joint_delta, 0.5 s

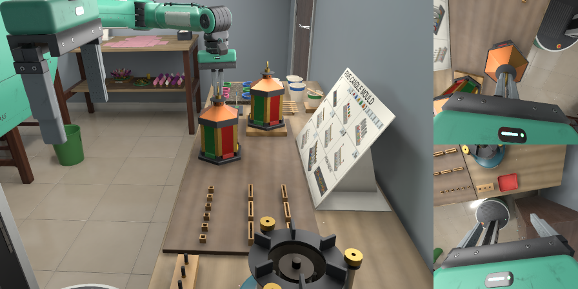R joints 125 67 -101 130 -67 98 -118, 403 -296 434, 0 0 -100, 0 -100 0, 110. L joints 68 68 -71 113 82 -91 -42, 512 370 235, 0 -1 -100, -100 -8 0, 4. Torso joints 733. Base. Camera 594 -660 575, -8 89 -45, 100 7 -3

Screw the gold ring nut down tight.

R499499500499500500500500 L497499498497497504452496 B500500500
